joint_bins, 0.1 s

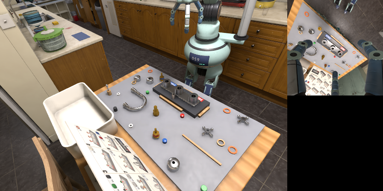R joints -5 4 97 0 75 -81, 425 34 1223, 0 0 -100, 7 100 0, 127, tips 0 -72 147, 62 35 147, -62 35 147. Torso joints 314. Base. Camera 1124 341 1472, -56 -50 -66, -59 80 -12

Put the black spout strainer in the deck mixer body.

132 127 138 128 119 136 200 128 129 129 125 126 129 131 126 129 128 128 128 128
